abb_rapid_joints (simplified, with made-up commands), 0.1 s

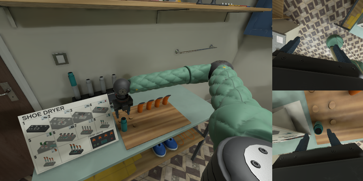R joints 88 65 -97 129 -102 82 -106, 605 -290 151, 9 -1 -100, -17 -99 0, 59. L joints 19 116 -7 102 117 -97 8, 528 693 540, 0 0 -100, 0 -100 0, 110. Torso joints 685. Base. Head -35 33. Camera 132 -50 665, 68 -49 -54, -58 -81 0
T_ROB_R: MoveAbsJ [88.3,65.3,-97.4,129.1,-101.8,81.8,-105.6], v10, fine, tool0;
T_ROB_R: g_MoveTo 59.2;
T_ROB_L: MoveAbsJ [19.5,116.3,-6.9,102.5,117.5,-97.5,8.2], v10, fine, tool0;
T_ROB_L: g_MoveTo 110.0;
Set_torso [684.8];
Set_base [0.0,0.0,0.0];
Set_head [-35.5,32.6];

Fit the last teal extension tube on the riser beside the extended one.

T_ROB_R: MoveAbsJ [88.4,65.3,-98.4,129.0,-102.3,81.0,-105.5], v100, fine, tool0;
T_ROB_L: MoveAbsJ [19.4,116.2,-7.0,102.5,117.4,-97.4,8.3], v50, fine, tool0;
Set_head [-35.4,32.6];
